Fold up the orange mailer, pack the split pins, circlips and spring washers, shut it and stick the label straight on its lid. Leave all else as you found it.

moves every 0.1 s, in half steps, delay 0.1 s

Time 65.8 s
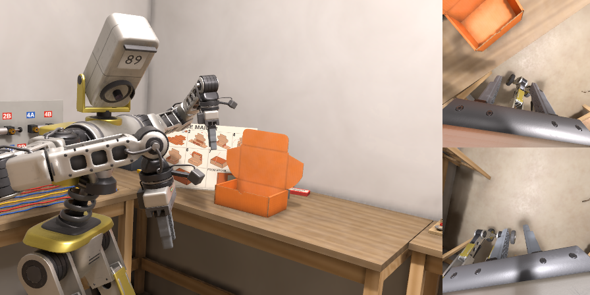C510 R479596489521597508498508400030e401560464 L498573658514599499510498401060e464556715

R503500500 B500500513
B500500520
L500500500 B500500527
B500500534
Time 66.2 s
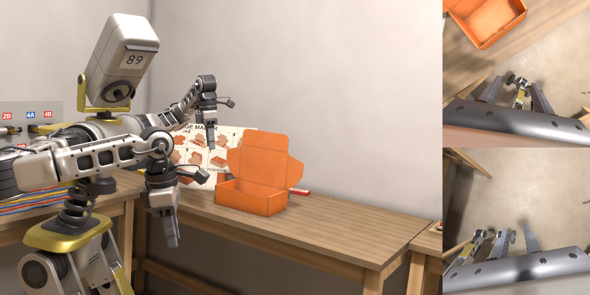C510 R485596493520598509503508400030e408560464 L495573663514599500516498401060e457556718

R501500502 B499500541
L498500501 B499500548
B500500554
L498500501 B500500560
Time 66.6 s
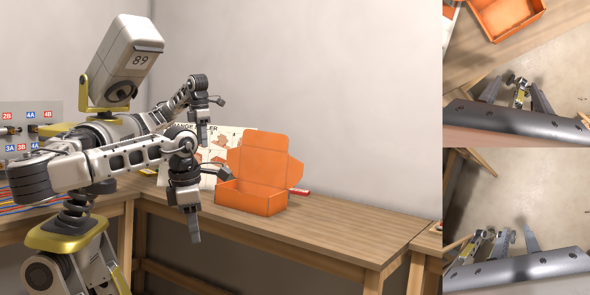C510 R497596503519598511515508401030e427560465 L486573673514599502527498404060e439556723

R503500500 B500500565
B500500570
B500500574
B500500578
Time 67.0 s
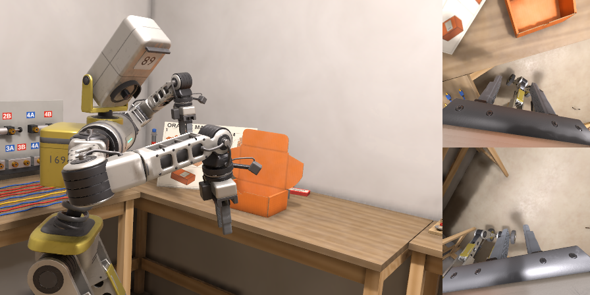C510 R514596522516598515534508406030e453560472 L469573687513599505546498411060e413557726

B500500580
R498500501 B500500582
B500500584
R500500500500498500500 B500500586
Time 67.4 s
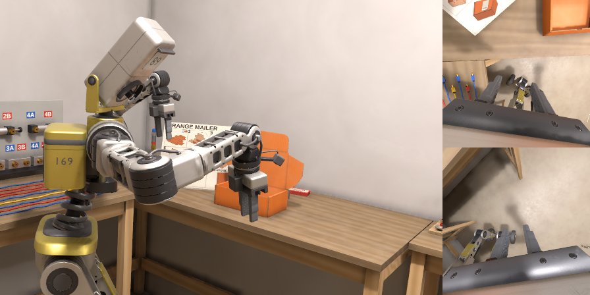C510 R528596549512598518555508417030e482560486 L445573698512599508566498425060e381557723

B500500586
B500500585
B500500583
B500500581
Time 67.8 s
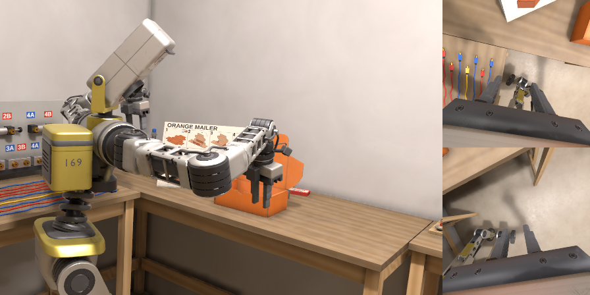C510 R536596581507598521575508434030e507560508 L418574704510599510583498444060e349557712

B500500579
B500500576
B500500572
B500500568
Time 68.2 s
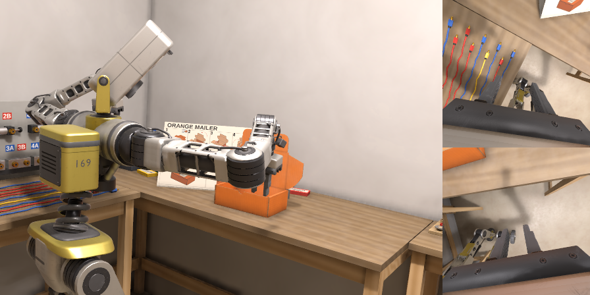C510 R536596610502598522588508454030e525560532 L393574703507599512593498464060e325557695

B500500563
B500500557
B500500551
B500500545
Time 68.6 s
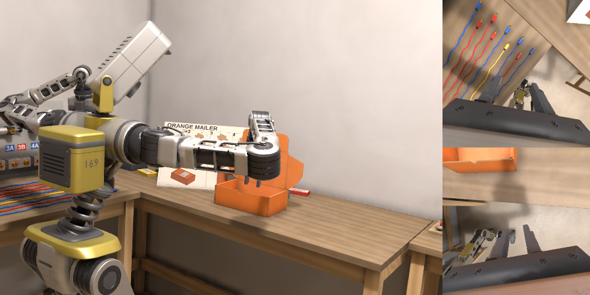C510 R531596633498598522595508470030e534560553 L374574698505599513598498482060e309557679

R500500497 B500500538
B500500531
B500500524
L501500502 B500500516
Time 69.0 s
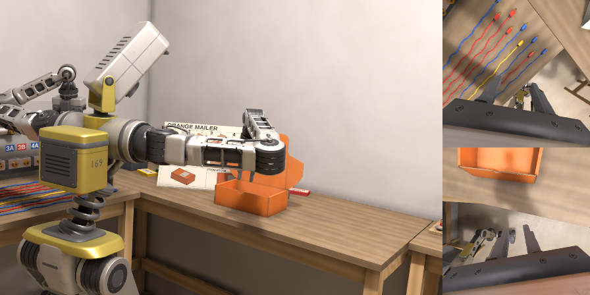C510 R526596646496598522598508481030e537560565 L363574694503599514600498493060e301557669

R502500499500502500500 B500500508
L503500500 B503500501
B511500492
B522500483
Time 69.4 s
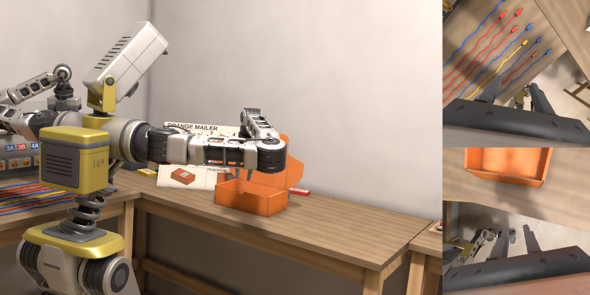C510 R526596648496598522598508482030e538560567 L361573694503599514600498494060e301556670

B534499474
R501502502 B545498466
B554498459
B560498454
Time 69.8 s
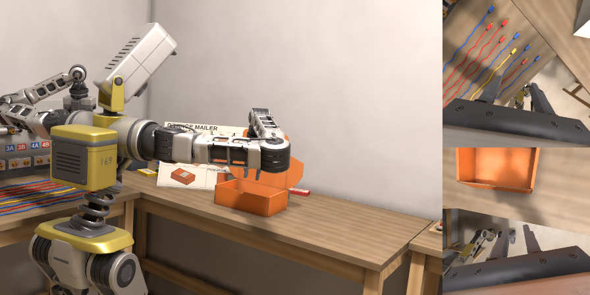C510 R537596652498598522596508474030e543560571 L377573711504599514599498486060e318556696

L502502503 B564497451
B567497450
B567497450
R502500499 B564497451
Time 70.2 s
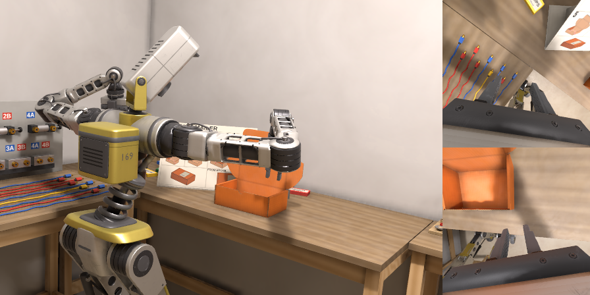C510 R558596657501598522591508460030e552560576 L409574739506599513596498472060e347556733

B559497454
B553498459
L499498498 B544499466
R498500501 B534499474
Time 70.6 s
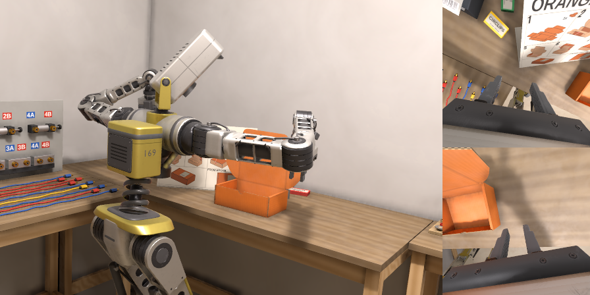C510 R577596658503598522585508448030e560560578 L440574760507599512591498459060e376556760

B523499482
R497500500 L495498496 B511500491
L496500498
hold
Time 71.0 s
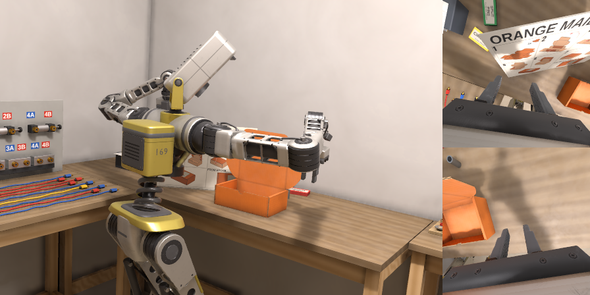C510 R584596658504598521583509444030e562560579 L451574766508599511589498455060e385556766

hold
R503500500
hold
hold
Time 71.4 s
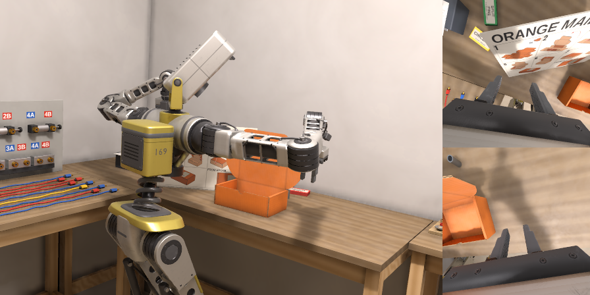C510 R583596658504598521583508444030e562560579 L450574765508599512589498455060e384556766

hold
L496506501
L488510504
L483510508
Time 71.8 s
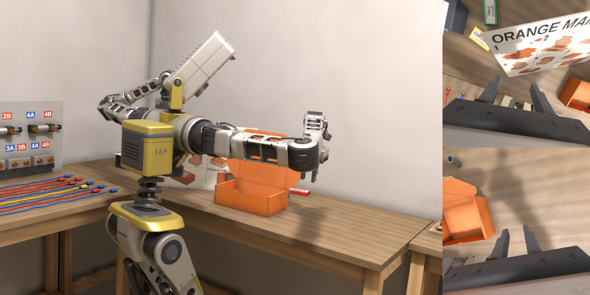C510 R583596658505598521583508444030e562560579 L449575766508599512589498455060e383558765

L483508508e485510487
L484508505
L485508504
L486510505
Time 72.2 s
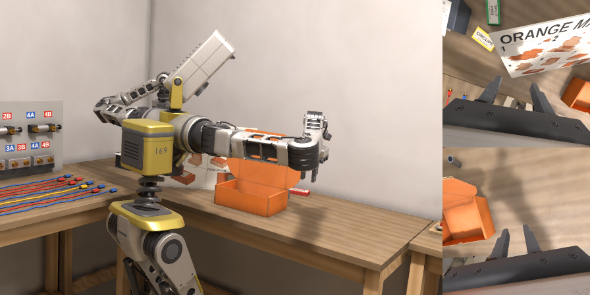C510 R583596658505598521583508445030e562559579 L446576767508599512589498455060e380560763

L485510507
L485510507
L485508507
L486508505
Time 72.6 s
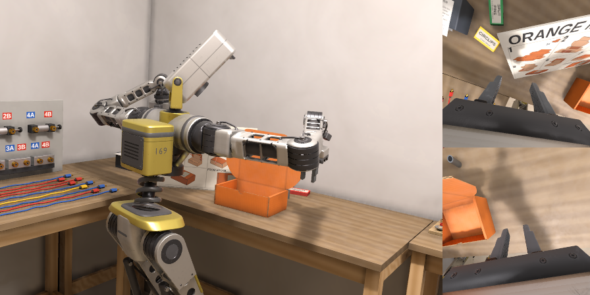C510 R583596658505598521583508444030e562559579 L442579768508599512589498455060e377562760

L486510505
L479512509500500500506
L448518528499498498500e451506444
L416526548499496496509e420470395
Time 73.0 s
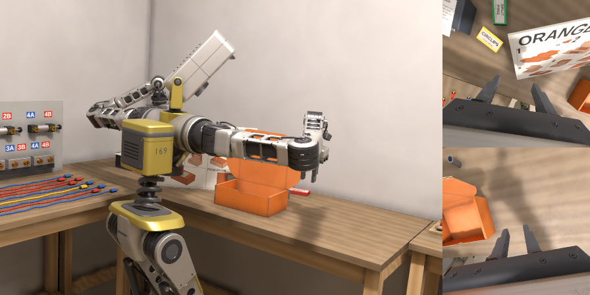C510 R583596658504598521583508444030e562559579 L437581771509599511590497456066e372565754

Re500500500 L406534568499492496500e422444381
L411540587502488496505
L441548597502486496500
L476558602501482492500
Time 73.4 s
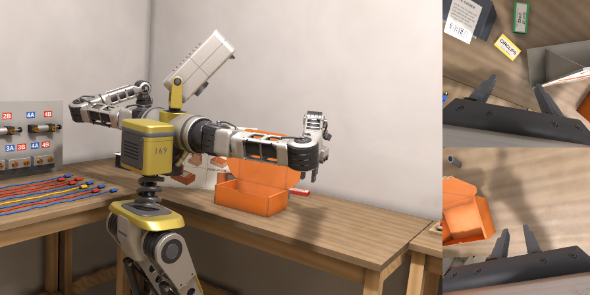C510 R583596658505598522583508444030e562559579 L420591791512599512593493464080e361557738

L503564604502480493500
L524564603504478495500
L540566600503478498500
L547564593504478499500
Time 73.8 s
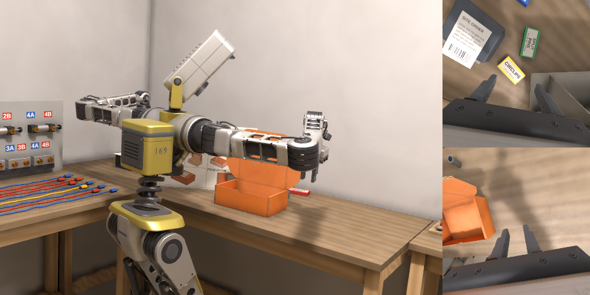C510 R583596658505598522583508445030e562559579 L423602810514598515597490477080e367557749

L542554571504482499500
L534538547503488500500
L521520524503494500500
hold
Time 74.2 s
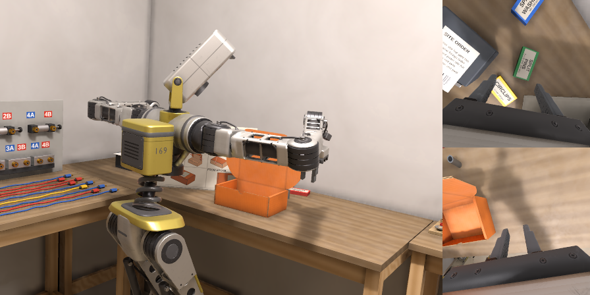C510 R583596658505598521583508444030e562559579 L430611821512598519599490486080e375558758

hold
hold
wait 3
L500498497
hold
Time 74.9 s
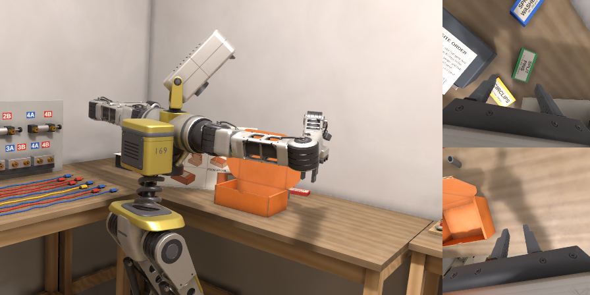C510 R583596658505598521583508444030e562559579 L430611821512597519599490486080e374558758

L499498498
hold
hold
L518532516498506507500
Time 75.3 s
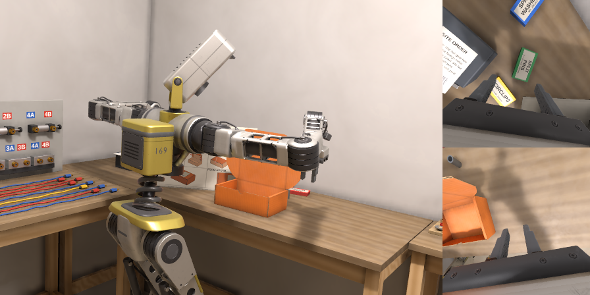C510 R583596658505598521583508445030e562559579 L430610821512597519599490486080e374558757

L537564532497512512497
L544582537495514514500
L535582531497514512497
L519574518499508508500
